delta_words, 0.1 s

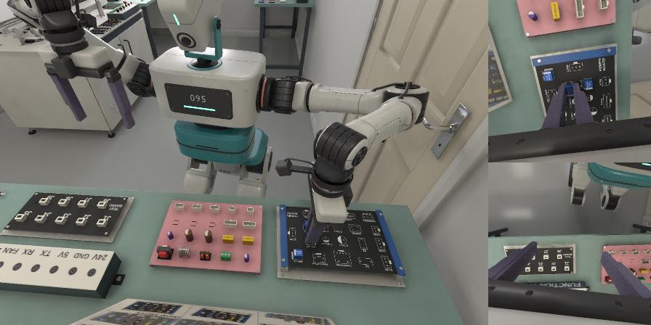R -345 342 524, 0 100 0, 97 0 -25, 128. L 148 517 311, -1 100 0, 8 0 100, 14. Base. Camera 583, -1 69 73, 100 1 0

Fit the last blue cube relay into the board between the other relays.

R right 0 L right 1 down 3 near 1 tipaway 0 close 6 B500500500
